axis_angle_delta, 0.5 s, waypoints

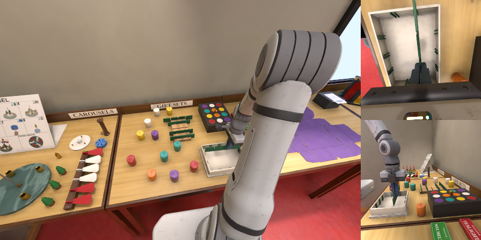R 425 -168 78, -1 6 -100, 100 2 -1, 3. Base. Camera 5 139 705, 71 -10 -69, -14 -99 0

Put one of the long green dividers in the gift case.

position: 0.0 -0.2 -0.9; rotation: -0.98 0.18 -0.01 0.5; gripper: 0.0
